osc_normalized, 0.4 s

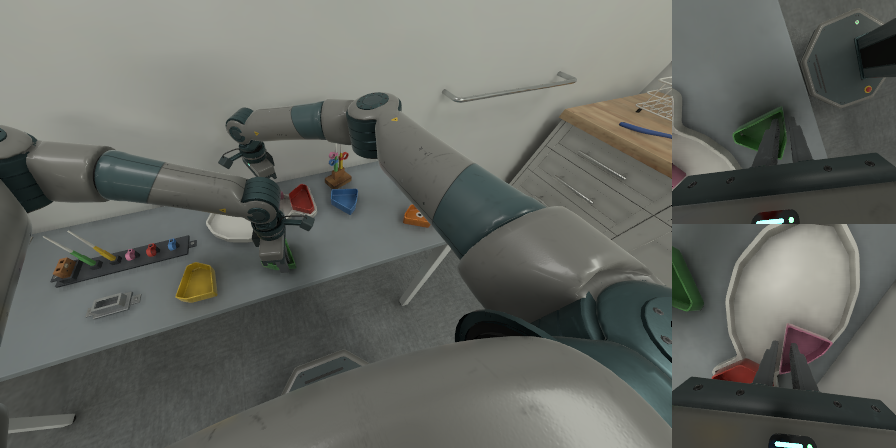R 717 24 42, 0 0 -100, 94 35 0, 22. L 452 21 32, -1 1 -100, -98 21 1, 18. Base. Camera 128 -23 603, 58 -19 -79, -32 -95 0

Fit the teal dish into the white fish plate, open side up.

[-0.091, -0.290, 0.297, 0.000, -0.001, 0.100, 0.66, -0.003, -0.001, 0.007, 0.000, 0.000, 0.000, 1.00, 0.000, 0.000, 0.000]
